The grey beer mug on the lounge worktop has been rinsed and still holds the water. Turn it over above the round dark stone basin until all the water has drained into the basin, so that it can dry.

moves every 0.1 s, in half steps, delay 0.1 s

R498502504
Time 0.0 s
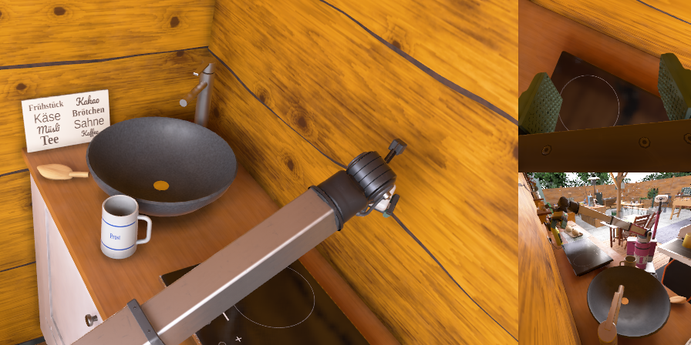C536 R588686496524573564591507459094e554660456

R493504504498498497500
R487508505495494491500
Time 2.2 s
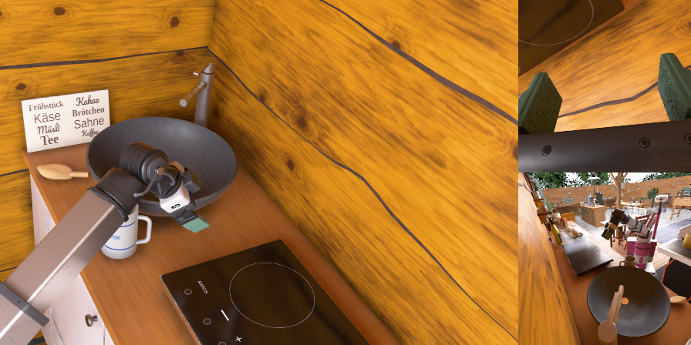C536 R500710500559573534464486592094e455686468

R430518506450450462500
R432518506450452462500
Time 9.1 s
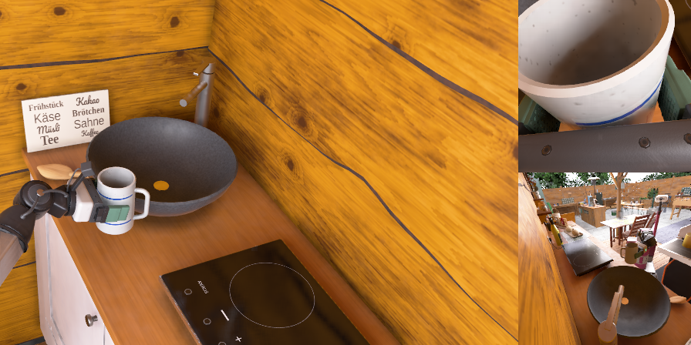C536 R459728524585523547549500413086e408725481

R497478506502500499500
hold
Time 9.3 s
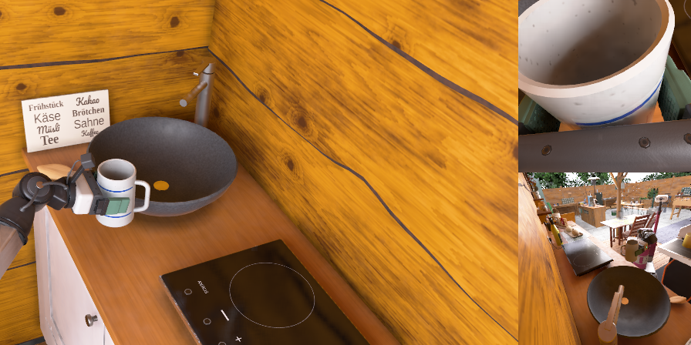C536 R459725525585523547549501413086e408722482

hold
hold
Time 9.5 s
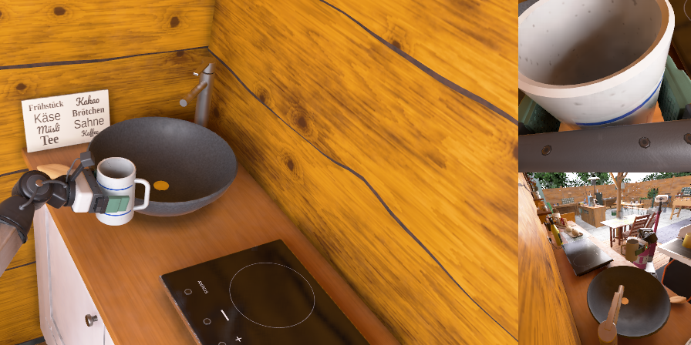C536 R459725525585522547549501413086e408722482

R499490510503500501500
R496478521504498502500
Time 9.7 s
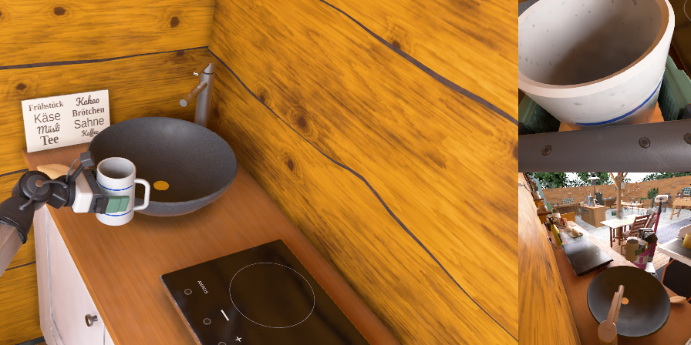C536 R459724525585522548549501413086e408722482

R493470548509496504500
R490470575516496507500
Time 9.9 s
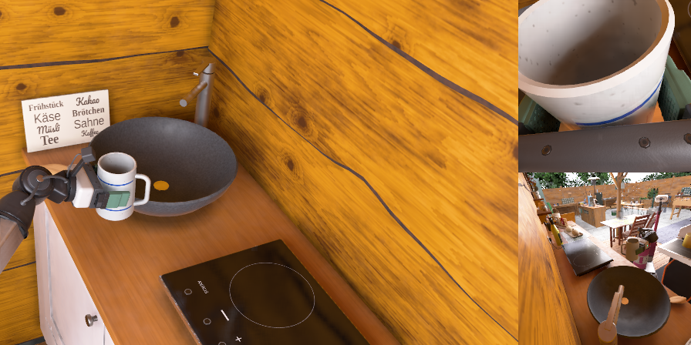C536 R458721529584523549550505413086e408719485

R488482599520494511500
R486494612522494515500
